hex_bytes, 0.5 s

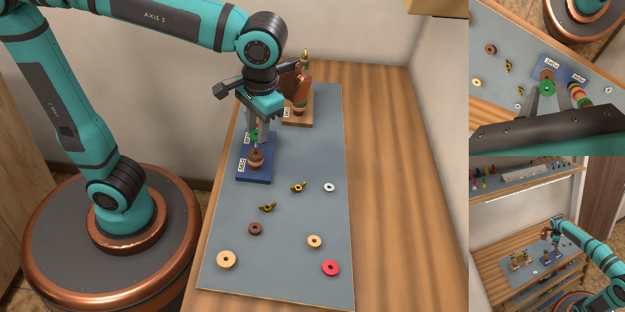R 51 573 650, 0 100 0, -55 0 84, 32. Camera 712, 0 71 71, 100 0 0

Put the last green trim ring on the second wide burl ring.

8037FF8AD800800800C90
